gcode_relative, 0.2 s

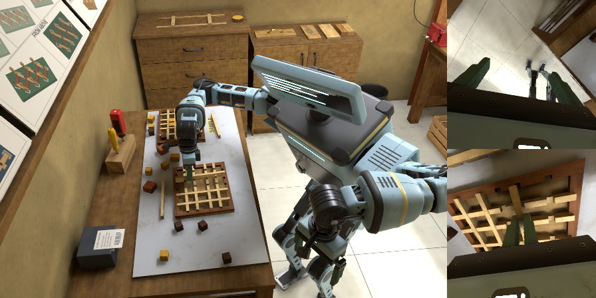R 471 -304 61, 10 10 -99, -46 -88 -14, 9. L 477 337 252, 0 0 -100, 0 -100 0, 110. Base. Camera 956 653 1057, -44 -64 -63, -81 58 -3

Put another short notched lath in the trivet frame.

T1 G91 G1 X0.0 Y0.1 Z-4.8 A0.1 B-0.1 C0.0 S0.2
